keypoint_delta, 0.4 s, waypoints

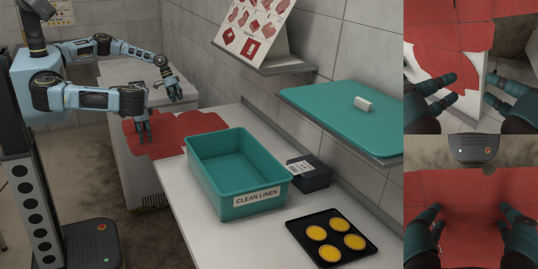R -276 738 1341, 2 100 1, -33 0 94, 102, tips 18 -59 131, 19 59 131, -19 59 132, -19 -59 131. L -131 689 1600, 37 86 -34, -26 45 85, 40, tips 19 29 113, 19 -28 113, -19 -28 113, -19 28 113. Base. Camera 1602, -1 48 87, 100 1 0

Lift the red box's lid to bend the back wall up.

R482505494530497514532497506t500502500i500500500m500499500r500501500 L522540498507499500508491494t500501500i500500500m500499500r500501500 B500500500
